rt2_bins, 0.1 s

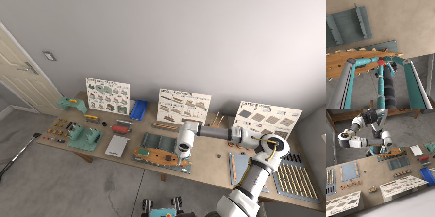R 387 -139 128, -2 -1 -100, -85 -53 2, 13, tips 0 -13 199, 11 7 200, -10 7 200. Camera 111 -12 1029, 62 -3 -78, -6 -100 0

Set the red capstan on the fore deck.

0 127 128 126 128 128 128 255 128 128 128 128 128 128 128 128 128
